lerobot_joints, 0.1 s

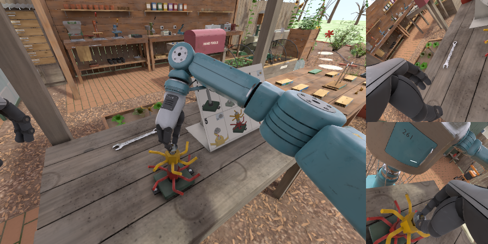R joints 102 1 -75 49 120 -107 -91, 491 6 170, -1 1 -100, -86 51 1, 5, tips 15 32 124, 16 59 125, 6 45 62. L joints 125 77 -75 134 90 -94 57, 401 297 262, 0 0 -100, -100 0 0, 49, tips 15 -15 124, 21 -78 125, 4 -79 125. Torso joints 249. Base. Head -4 35. Camera 180 -5 460, 82 -5 -57, -6 -100 0
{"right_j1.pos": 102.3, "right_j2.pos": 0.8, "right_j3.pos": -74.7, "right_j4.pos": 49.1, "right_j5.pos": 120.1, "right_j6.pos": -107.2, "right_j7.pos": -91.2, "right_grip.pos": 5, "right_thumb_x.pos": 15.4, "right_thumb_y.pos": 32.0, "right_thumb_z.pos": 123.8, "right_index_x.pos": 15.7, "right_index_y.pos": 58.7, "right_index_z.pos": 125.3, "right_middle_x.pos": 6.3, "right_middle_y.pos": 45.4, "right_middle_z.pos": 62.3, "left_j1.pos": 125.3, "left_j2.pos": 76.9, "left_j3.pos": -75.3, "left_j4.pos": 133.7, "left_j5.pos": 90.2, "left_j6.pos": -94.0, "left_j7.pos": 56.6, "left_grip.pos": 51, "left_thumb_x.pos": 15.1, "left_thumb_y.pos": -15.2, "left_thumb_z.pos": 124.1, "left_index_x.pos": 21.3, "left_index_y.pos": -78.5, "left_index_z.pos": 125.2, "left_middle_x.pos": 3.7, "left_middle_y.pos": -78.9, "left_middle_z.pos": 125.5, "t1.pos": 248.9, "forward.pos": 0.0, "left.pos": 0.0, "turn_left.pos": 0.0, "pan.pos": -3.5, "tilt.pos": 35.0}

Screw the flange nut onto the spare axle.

{"right_j1.pos": 101.5, "right_j2.pos": 1.1, "right_j3.pos": -74.9, "right_j4.pos": 49.6, "right_j5.pos": 119.5, "right_j6.pos": -106.6, "right_j7.pos": -91.4, "right_grip.pos": 0, "right_thumb_x.pos": 16.4, "right_thumb_y.pos": 43.5, "right_thumb_z.pos": 120.5, "right_index_x.pos": 17.5, "right_index_y.pos": 46.8, "right_index_z.pos": 121.1, "right_middle_x.pos": 6.2, "right_middle_y.pos": 44.8, "right_middle_z.pos": 62.8, "left_j1.pos": 125.3, "left_j2.pos": 76.9, "left_j3.pos": -75.3, "left_j4.pos": 133.7, "left_j5.pos": 90.2, "left_j6.pos": -94.0, "left_j7.pos": 56.6, "left_grip.pos": 51, "left_thumb_x.pos": 15.3, "left_thumb_y.pos": -15.3, "left_thumb_z.pos": 124.1, "left_index_x.pos": 21.3, "left_index_y.pos": -78.5, "left_index_z.pos": 125.2, "left_middle_x.pos": 3.7, "left_middle_y.pos": -79.0, "left_middle_z.pos": 125.4, "t1.pos": 248.9, "forward.pos": 0.0, "left.pos": 0.0, "turn_left.pos": 0.0, "pan.pos": -3.5, "tilt.pos": 35.0}
